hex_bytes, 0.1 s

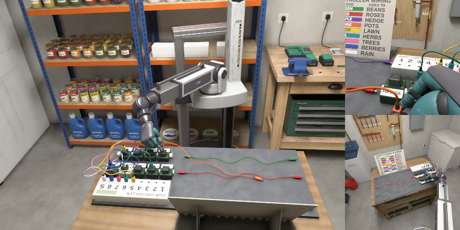R -111 842 1044, 56 80 -21, -27 -7 -96, 0, tips 16 40 121, 16 62 122, 7 32 70, -8 29 64, -17 31 57. Base. Camera 925, -4 54 84, 100 7 0

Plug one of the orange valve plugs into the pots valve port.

7FA7FA807800800800FFF800800800800800800800800800800800800800800800800800800
